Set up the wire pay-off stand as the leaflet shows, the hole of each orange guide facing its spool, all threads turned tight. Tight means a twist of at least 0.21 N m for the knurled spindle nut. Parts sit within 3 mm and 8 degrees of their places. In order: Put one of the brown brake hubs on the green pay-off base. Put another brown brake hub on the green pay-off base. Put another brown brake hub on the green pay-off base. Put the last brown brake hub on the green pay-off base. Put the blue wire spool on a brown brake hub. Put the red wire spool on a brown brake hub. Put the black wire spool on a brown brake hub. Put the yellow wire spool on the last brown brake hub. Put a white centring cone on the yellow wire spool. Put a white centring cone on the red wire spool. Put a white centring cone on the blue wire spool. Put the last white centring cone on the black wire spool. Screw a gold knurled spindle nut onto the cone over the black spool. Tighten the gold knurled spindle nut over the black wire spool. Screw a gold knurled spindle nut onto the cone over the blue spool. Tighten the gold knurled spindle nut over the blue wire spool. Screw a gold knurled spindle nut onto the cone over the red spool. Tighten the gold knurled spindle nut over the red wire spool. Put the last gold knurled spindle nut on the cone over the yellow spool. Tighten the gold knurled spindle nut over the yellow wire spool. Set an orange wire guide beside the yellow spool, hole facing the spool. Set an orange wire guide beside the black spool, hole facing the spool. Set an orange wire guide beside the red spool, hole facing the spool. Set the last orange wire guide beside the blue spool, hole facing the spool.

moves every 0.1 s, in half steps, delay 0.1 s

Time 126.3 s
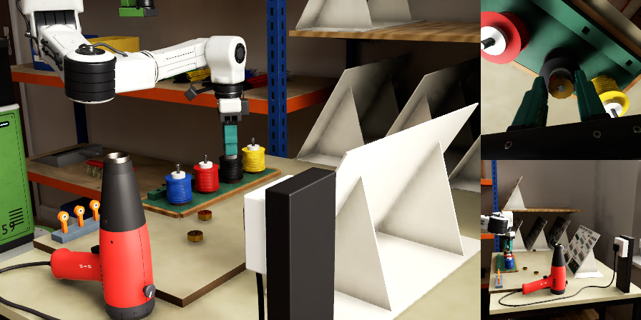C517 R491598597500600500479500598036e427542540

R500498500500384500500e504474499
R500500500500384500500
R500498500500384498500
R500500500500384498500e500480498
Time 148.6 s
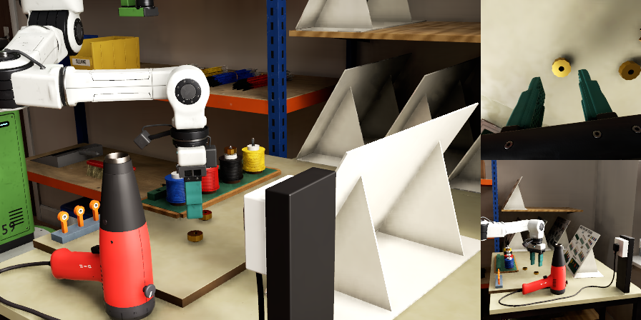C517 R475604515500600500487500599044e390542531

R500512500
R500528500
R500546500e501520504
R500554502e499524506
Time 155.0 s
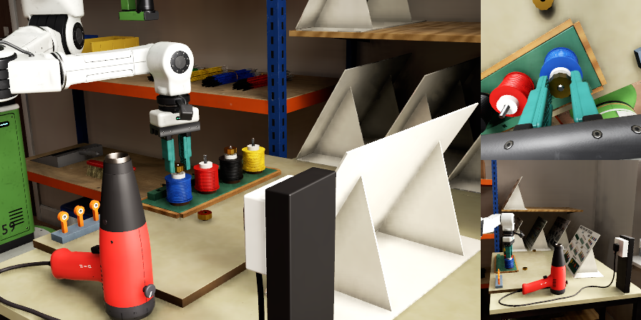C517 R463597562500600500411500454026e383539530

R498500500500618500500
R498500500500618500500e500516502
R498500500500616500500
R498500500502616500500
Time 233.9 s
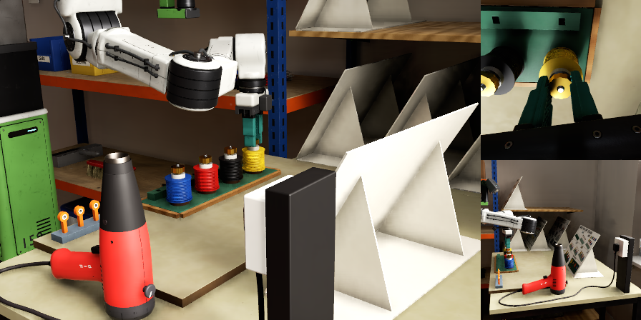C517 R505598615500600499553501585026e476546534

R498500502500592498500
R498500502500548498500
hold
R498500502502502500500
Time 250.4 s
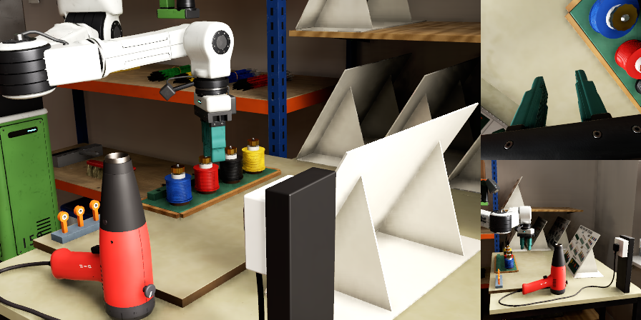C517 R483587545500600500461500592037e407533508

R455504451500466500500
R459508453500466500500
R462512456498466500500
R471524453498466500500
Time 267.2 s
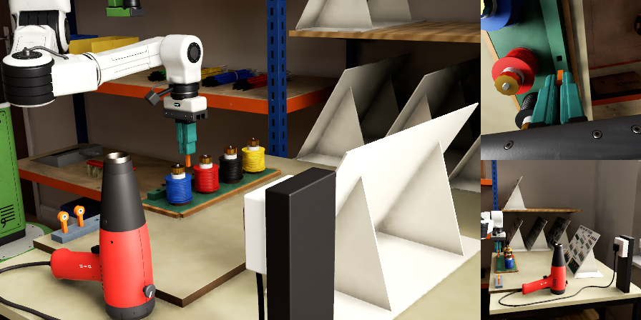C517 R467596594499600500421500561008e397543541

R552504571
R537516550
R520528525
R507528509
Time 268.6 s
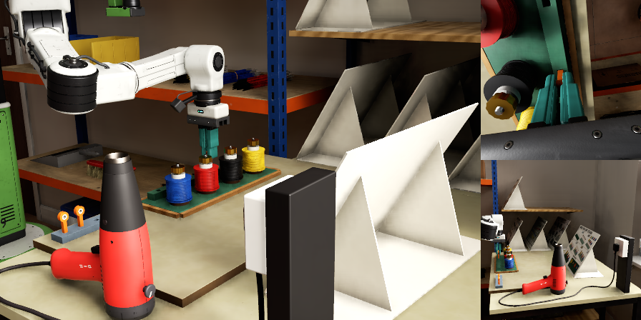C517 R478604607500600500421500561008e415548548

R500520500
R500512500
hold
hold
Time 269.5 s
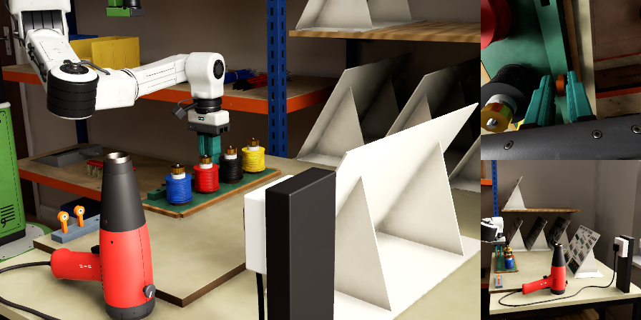C517 R478608607500600500421500561022e415550549

hold
R498488500
R498470500
R495450493
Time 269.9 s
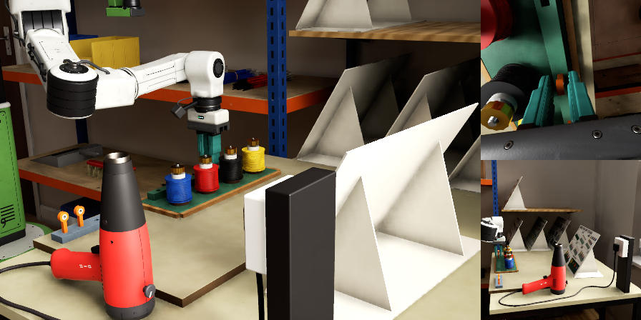C517 R477606607500600500421500561022e415550548

R487436482e483460481
R468442459e458460473
R451464436e423474464
R439486420e400488465
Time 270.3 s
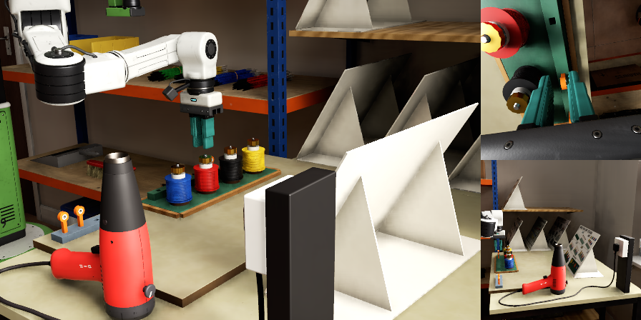C517 R473595601500600500421500561022e410543545

R434496415e389492469
R432498413
R432500413500500500500
R432500413
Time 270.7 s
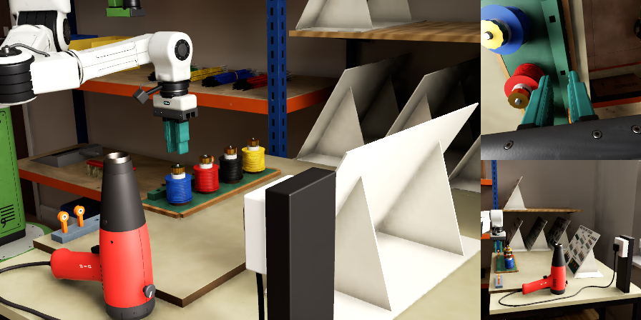C517 R459594583500600500421500561022e388541539

R432500413
R432500413
R433500411e401486511
R433500411
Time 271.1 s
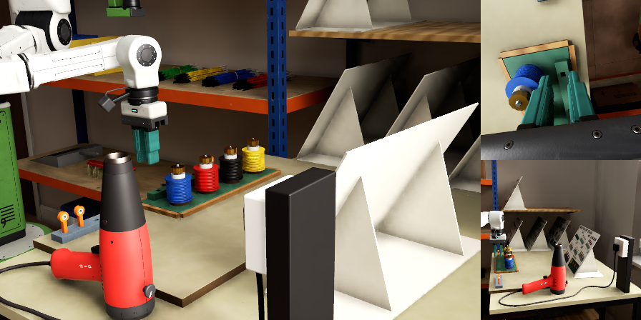C517 R445594565501600500421500561022e365541539

R432500413
R434500413
R434500413
R434506415
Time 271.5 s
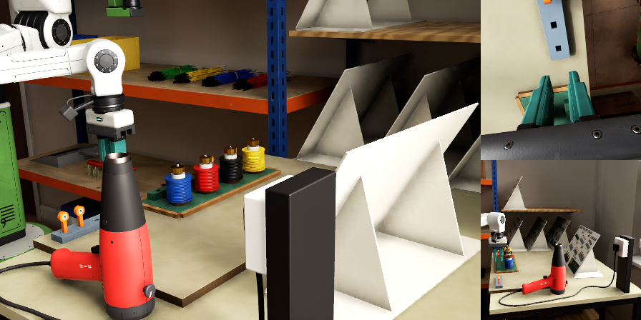C517 R430594546500600500421500561022e346539543

R437512420e448494522
R449520434
R466524456
R483522477
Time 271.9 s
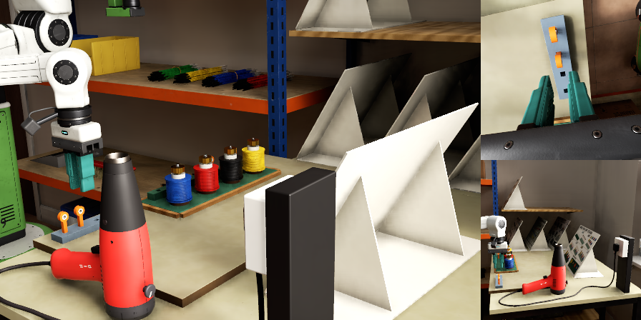C517 R418597531500600501421500561022e334539548

hold
hold
hold
R500500500
R500502500
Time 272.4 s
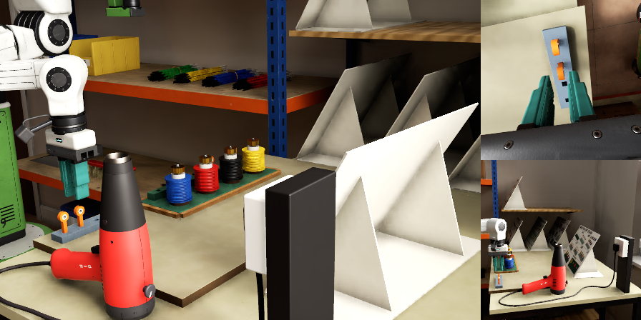C517 R417599529500600500421500561022e333540549

R500512502
R502522502
R502532500
R502536500
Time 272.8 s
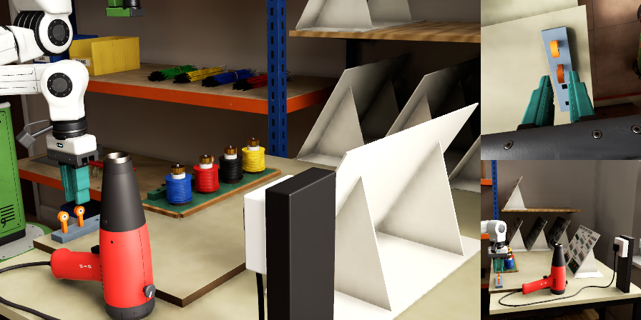C517 R417603529500600500421500561022e333542549

R500534500
R500526502
R500514500
hold
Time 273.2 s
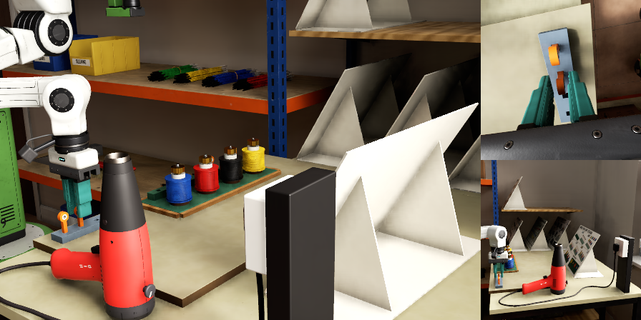C517 R417609529500600500421500561022e334546550

R500500500
hold
hold
R500500500500500500478
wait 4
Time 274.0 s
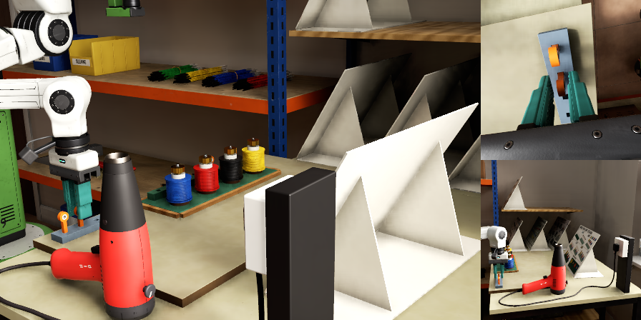C517 R417610529500600500421500561021e334547550

hold
hold
hold
R500488502
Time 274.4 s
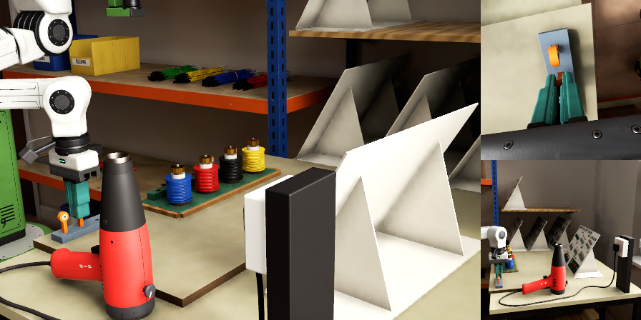C517 R417610529500600500421500561008e334547550

R500468500
R500450502
R503438507
R515446520e510468489
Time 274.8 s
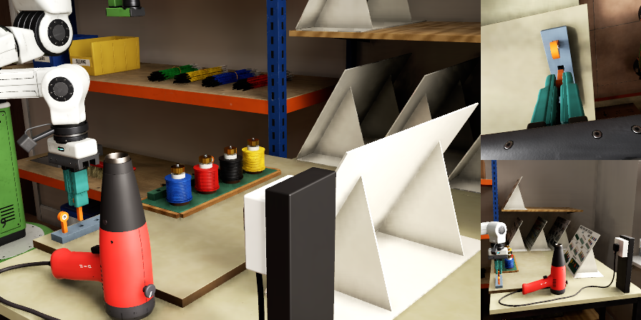C517 R417602529500600500421500561008e333544550

R532468541e522480485
R549488564e535494481
R559496580
R566500587
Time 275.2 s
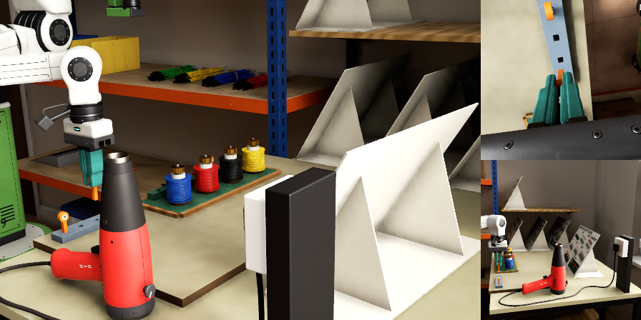C517 R425596539500600500421500561008e338539547

R567500589
R567500589
R567500589
R567500589e594502482
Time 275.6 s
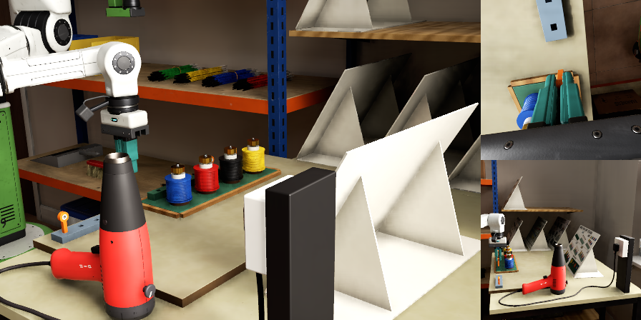C517 R439596558500600500421500561008e353542542

R566498587
R566498587
R567500589
R562502582
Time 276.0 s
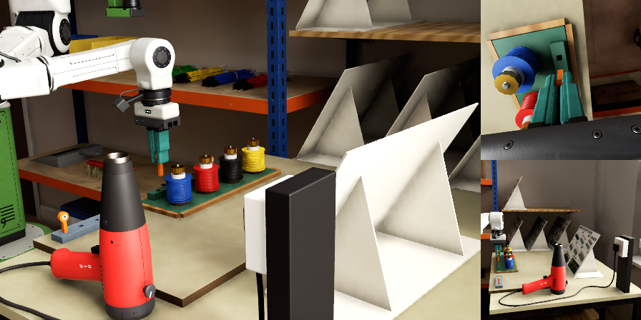C517 R454596576500600500421500561008e374543539

R552506569
R535516548
R518530525
R507528509
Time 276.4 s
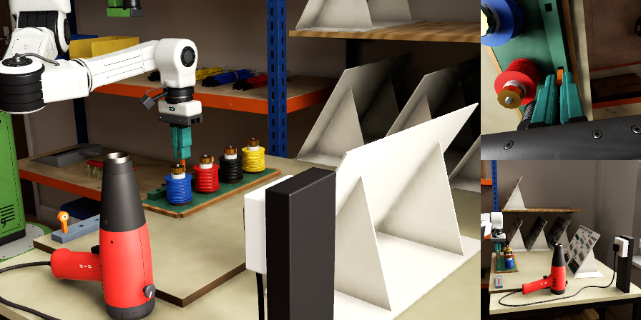C517 R463599589500600500421500561008e392545540

R502514502
hold
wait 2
R500506500
R500514498
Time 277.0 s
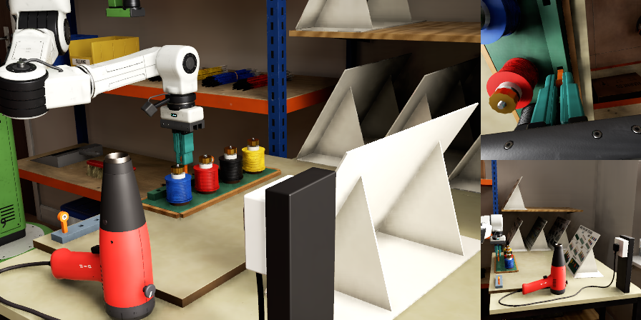C517 R464602590500600500421500561008e393548541

R500520498
R500520500
R500520500
R500518500
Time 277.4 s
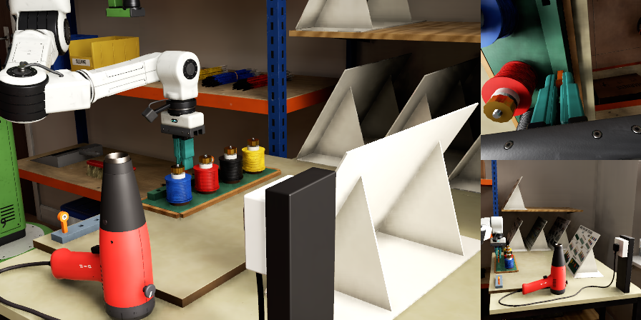C517 R464605589500600500421500561008e392550541

R500512500
hold
hold
R500502500500500500514
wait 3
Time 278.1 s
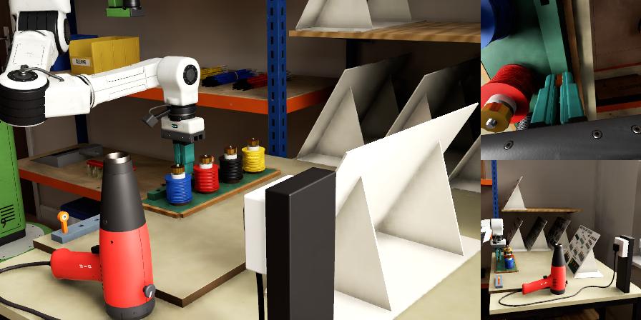C517 R464608589500600500421500561008e392552542

hold
hold
R500494500e500490498
R500478500e505480497
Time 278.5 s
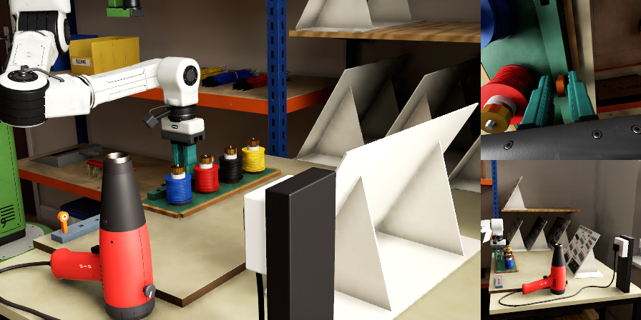C517 R464608589500600500421500561022e392552542

R498460498
R490444488
R478434472
R461450450
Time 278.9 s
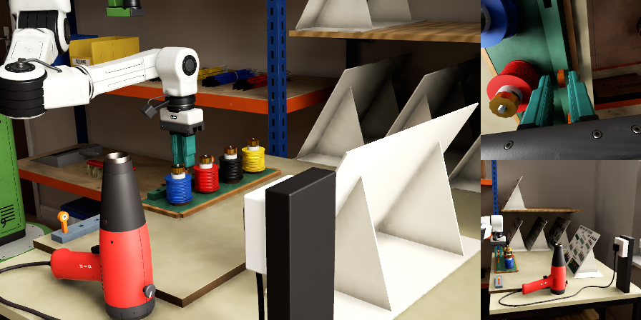C517 R463601588500600500421500561022e391547541

R446474429
R436492417
R434498413e395488500
R434500413
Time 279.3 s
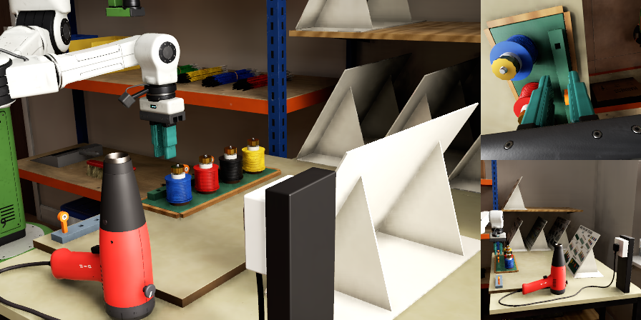C517 R453594575500600500421500561022e375543539

R432500413
R432500413
R434498413
R434498413e422490523
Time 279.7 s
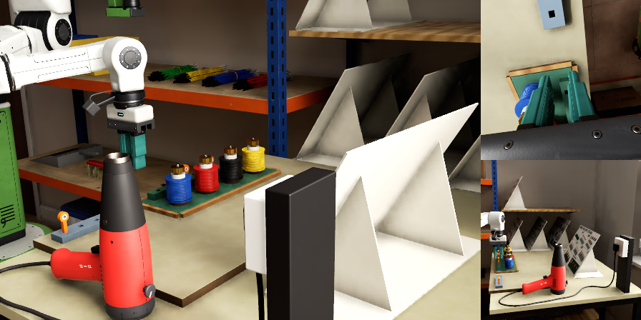C517 R439594557500600501421500561022e354541541

R432500415e430486524
R432502413e440488523
R434504413e444494524
R438508418e454496521
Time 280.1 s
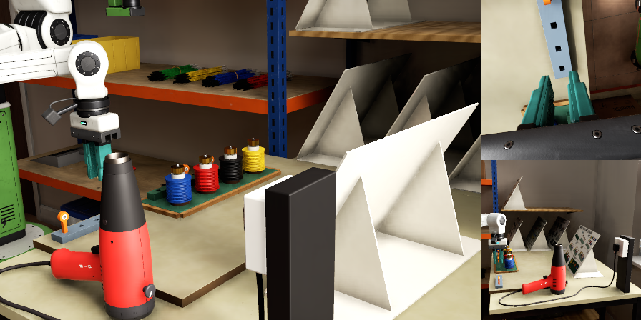C517 R424594538500600501421500561022e338539546

R442514427
R459522447
R477526468
R490518486
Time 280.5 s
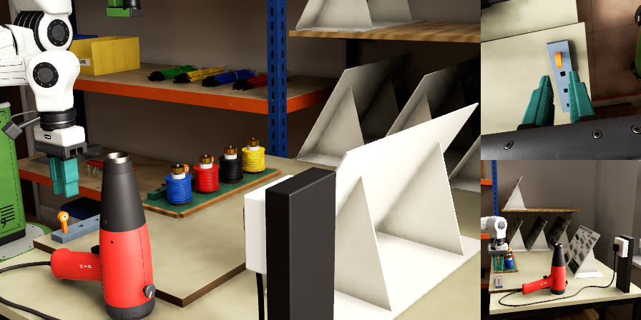C517 R413597523500600501421500561022e331540550

hold
hold
hold
hold
R500510500
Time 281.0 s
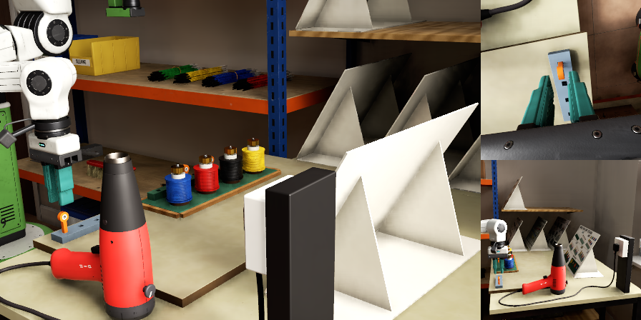C517 R411599522500600500421500561022e330541551

R500524500
R500534500
R500536500
R500532500
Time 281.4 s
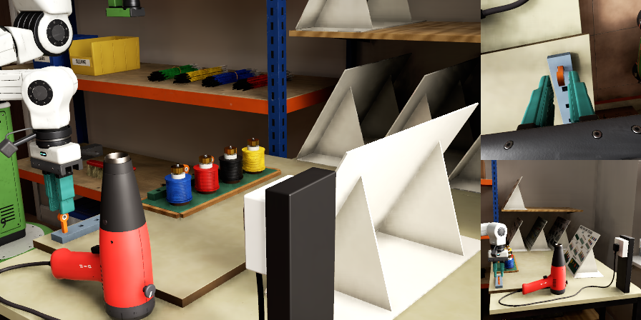C517 R411605521500600501421500561022e330544551

R500526500
hold
R500504500
hold
